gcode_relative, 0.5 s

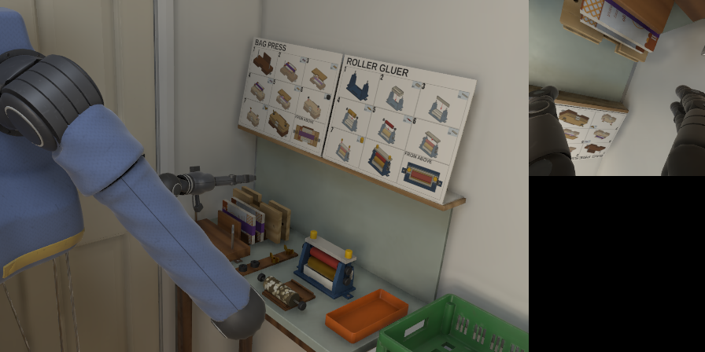R 766 -3 220, 97 11 -20, -16 95 -27, 152, tips 0 -106 167, 15 104 169, -15 104 169. Base. Camera -421 -1088 837, 74 57 -35, 63 -78 5

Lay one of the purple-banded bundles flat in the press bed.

G91 G1 X56.5 Y-12.7 Z-62.9 A11.4 B7.5 C-16.0 S152.3
